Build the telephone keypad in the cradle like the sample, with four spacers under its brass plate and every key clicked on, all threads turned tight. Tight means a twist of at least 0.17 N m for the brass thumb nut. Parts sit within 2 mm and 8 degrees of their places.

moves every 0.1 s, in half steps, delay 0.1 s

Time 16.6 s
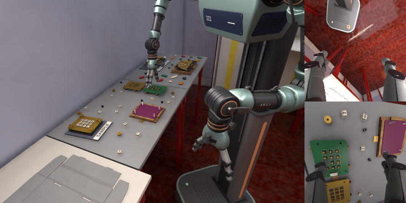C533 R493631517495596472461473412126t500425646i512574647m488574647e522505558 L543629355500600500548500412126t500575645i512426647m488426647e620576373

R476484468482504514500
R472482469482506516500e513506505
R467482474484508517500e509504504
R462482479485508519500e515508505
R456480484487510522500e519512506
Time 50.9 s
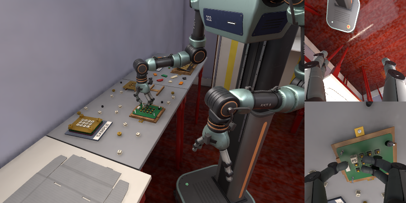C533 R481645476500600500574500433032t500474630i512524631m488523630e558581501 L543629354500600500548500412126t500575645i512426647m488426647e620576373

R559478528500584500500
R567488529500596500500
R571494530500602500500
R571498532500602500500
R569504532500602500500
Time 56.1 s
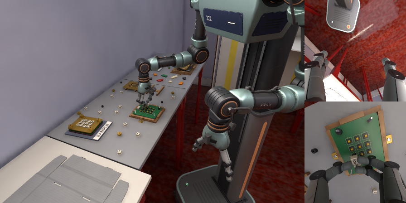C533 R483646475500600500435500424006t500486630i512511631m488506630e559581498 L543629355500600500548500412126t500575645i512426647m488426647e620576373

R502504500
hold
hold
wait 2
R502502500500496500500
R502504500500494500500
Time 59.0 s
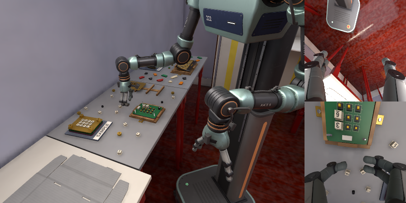C533 R454642474501600500478500403034t500474629i512525631m488525631e531578492 L543629355500600500548500412126t500575645i512426647m488426647e620576373

R431520497500466502500
R459522499500478502500
R478520499500488502500
R494514501
R500508500
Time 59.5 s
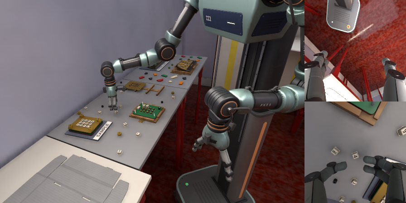C533 R436647473500600500506500400034t500474629i512525631m488525631e513570486 L543629355500600500548500412126t500575645i512426647m488426647e620576373

hold
hold
hold
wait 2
R502504498500498500500t500505500i500495500m500495500
R502512498
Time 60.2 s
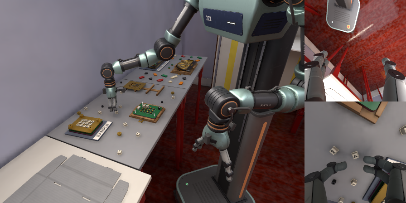C533 R436648473500600500506500400034t500474629i512525631m488525631e512570486 L543629355500600500548500412126t500575645i512426647m488426647e620576373

R502520498500498500500i500495500m500495500
R502524498t500503500i500495500m500495500
R502520498i500495500m500495500
R502516500t500502500i500495500m500495500
Rt500503500i500495500m500495500
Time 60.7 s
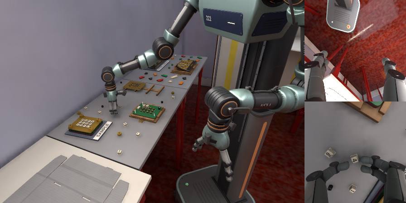C533 R436654472500600500508500400021t500479629i512517631m488517631e510568484 L543629355500600500548500412126t500575645i512426647m488426647e620576373

Rt500504500i500495500m500495500
Rt500504500i500495500m500495500
Rt500504500i500495500m500495500
Rt500504500i500495500m500495500
Rt500504500i500495500m500495500
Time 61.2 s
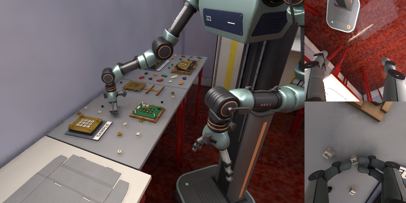C533 R436655472500600500508500400010t500484630i512511631m488510631e510568484 L543629355500600500548500412126t500575645i512426647m488426647e620576373

Rt500499500i500500499m500495500
Rt500501498i500498498m500499499
Rt500503497i500497497
Rt500503498
Rt500504499i500496499m500499499
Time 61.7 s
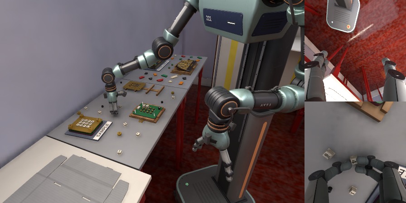C533 R436655472500600500508500400007t500484629i512510631m488506630e510568484 L543629355500600500548500412126t500575645i512426647m488426647e620576373

hold
hold
R502488500i500495498
R502476500
R506460499500506500500
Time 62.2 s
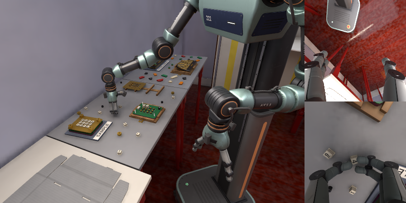C533 R436653472500600500508500400006t500485630i512511632m488506629e511569485 L543629355500600500548500412126t500575645i512426647m488426647e620576373

R515448499500516500500
R528452496500538500500
R542462495500562500500
R555474492500582500500
R563484492500594500500
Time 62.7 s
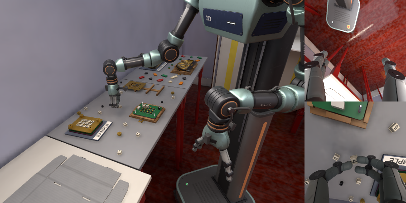C533 R443642472499600500471500404006t500485630i512511632m488506629e522575488 L543629355500600500548500412126t500575645i512426647m488426647e620576373

R565494492500598498500
R565498492500600500500
R568498491500602500500
R568498491498600500500
R568500491498602500500
